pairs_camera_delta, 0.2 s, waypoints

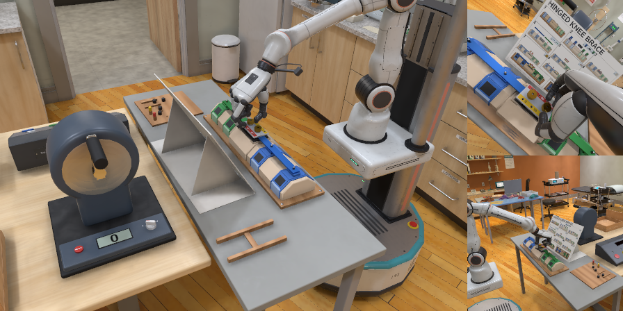R 58 -108 1403, -1 81 58, -80 35 -49, 18, tips 24 39 154, 24 96 156, 9 61 104, -14 58 88, -31 57 81. Base. Camera 825, 2 -81 -59

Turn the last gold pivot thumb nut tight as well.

position x=-2 y=-3 z=-1 rotation rx=+0.2 ry=+0.5 rz=+0.5 grip=-3 thumb thumb_x=+0 thumb_y=+3 thumb_z=+0 index index_x=+0 index_y=-3 index_z=+0 middle middle_x=+0 middle_y=+0 middle_z=+0 ring ring_x=+0 ring_y=-1 ring_z=+6 little little_x=+2 little_y=-2 little_z=+4 | base forward=+0 left=-1 turn_left=+0.0
